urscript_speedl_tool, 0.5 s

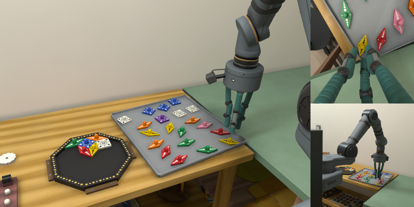R 249 464 692, 0 100 0, -70 0 72, 22. Base. Camera 535, 1 49 87, 100 -3 0

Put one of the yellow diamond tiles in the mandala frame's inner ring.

speedl(in_tool([-0.003, 0.002, 0.049, 0.00, 0.00, 0.06]), a=5)
rq_move(210)
set_base([0.000, 0.000, 0.000])
